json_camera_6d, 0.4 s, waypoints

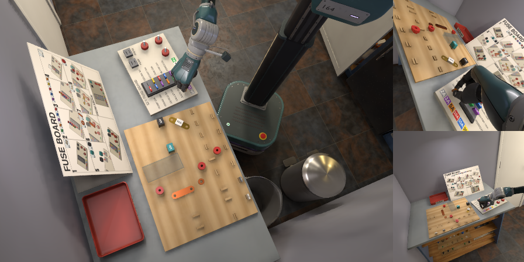R -42 -162 1103, -14 37 92, -53 76 -39, 0, tips 15 41 125, 16 56 126, 7 45 62, -10 43 56, -22 42 50. Base. Camera 1045, 8 -31 -95
{"arm": {"position": [-0.042, -0.162, 1.103], "rotation": [0.840, 0.534, -0.093, -0.525, 0.758, -0.386], "gripper": 0.000, "thumb": [0.015, 0.041, 0.125], "index": [0.016, 0.056, 0.126], "middle": [0.007, 0.045, 0.062], "ring": [-0.010, 0.043, 0.056], "little": [-0.022, 0.042, 0.050]}, "base": [0.000, 0.000, 0.000]}

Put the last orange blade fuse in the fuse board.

{"arm": {"position": [-0.043, -0.160, 1.110], "rotation": [0.836, 0.541, -0.096, -0.532, 0.754, -0.384], "gripper": 0.000, "thumb": [0.017, 0.050, 0.122], "index": [0.017, 0.047, 0.122], "middle": [0.007, 0.045, 0.063], "ring": [-0.010, 0.041, 0.057], "little": [-0.021, 0.041, 0.051]}, "base": [0.001, 0.000, 0.000]}
